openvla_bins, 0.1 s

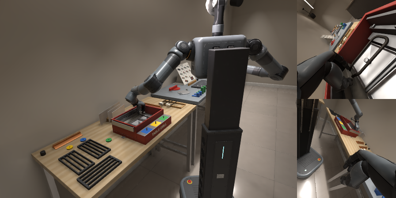R 694 -58 1501, 5 94 33, -100 8 -6, 25, tips 17 26 124, 25 68 124, 6 68 124, -13 41 67. L -70 113 1441, -7 82 57, -64 40 -65, 30, tips 16 -23 123, 25 -68 125, 6 -73 125, -14 -43 56. Base. Camera 656, -6 -94 -33

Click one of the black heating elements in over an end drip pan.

128 128 128 128 128 128 65 128 128 128 128 128 128 128 128 128 128 128 128 128 128 128 128 128 128 78 127 135 130 128 124 129 128 124 129 128 128 128 128 128 128
